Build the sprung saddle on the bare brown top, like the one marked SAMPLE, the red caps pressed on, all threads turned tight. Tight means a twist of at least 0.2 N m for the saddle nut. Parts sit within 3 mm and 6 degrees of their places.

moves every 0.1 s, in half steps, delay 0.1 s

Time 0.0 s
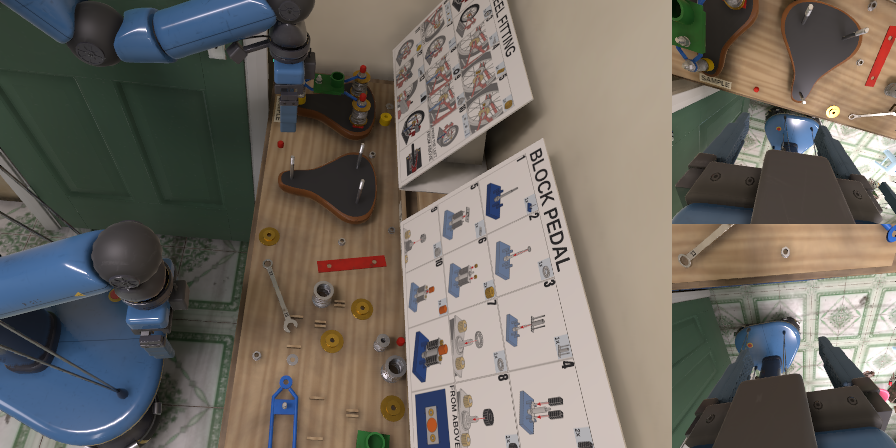C559 R455684310500600500508500400094e379647301 L496663411500600500508500400094e420628409

hold
B501501500
B505503499
L500500500 B510506497
B515510495
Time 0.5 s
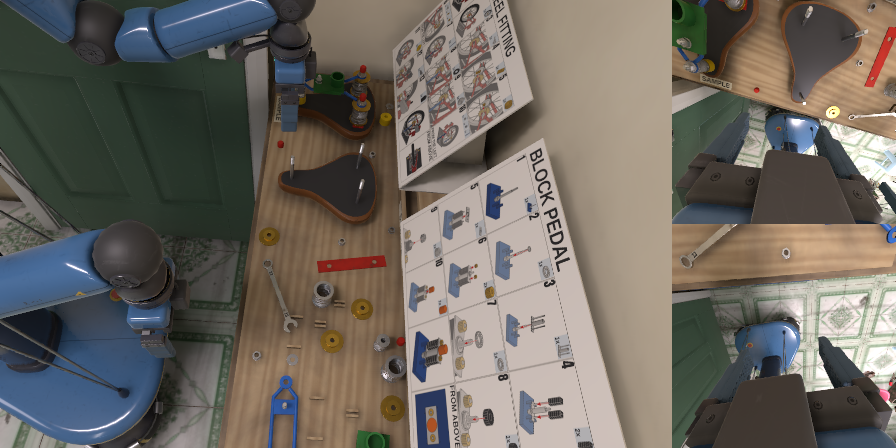C559 R456684311501600500508500400094e381647302 L498663411500600500508500400094e422628410

B519513494
B523515493
B527517492
B530519491
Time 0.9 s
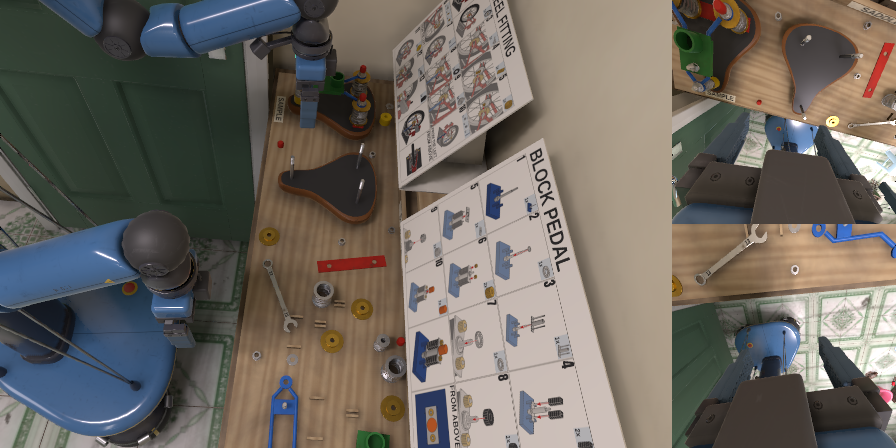C559 R465684316500600500506500400094e389647308 L509663415500600500506500400094e432628415

B532520490
R500500500 B533521490
B534521490
B534522489
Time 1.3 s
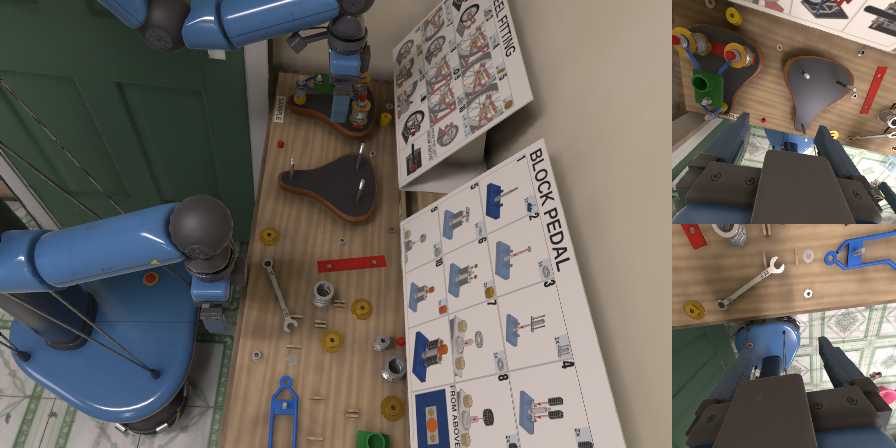C559 R478684323500600500503500400094e401647318 L524663421500600500503500400094e448628423

B534521489
B533521490
B531519491
B528518491
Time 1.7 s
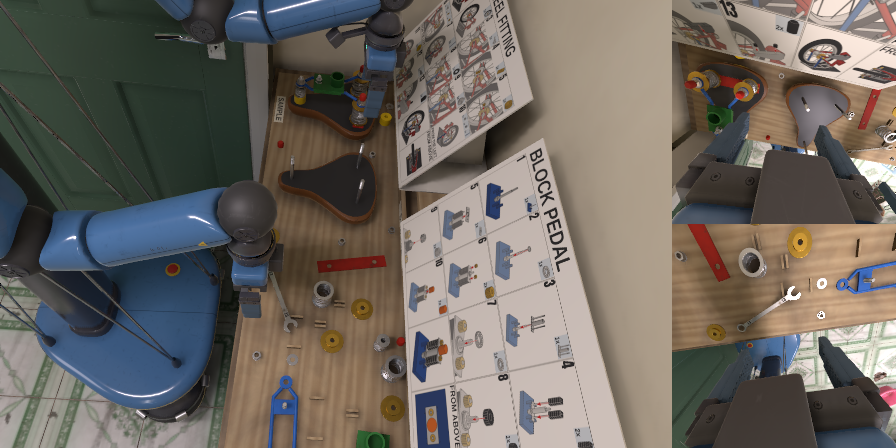C559 R491684329500600500500500400094e414647326 L540663425500600500499500400094e464628430

B525516492
B521514494
B517511495
B512508496
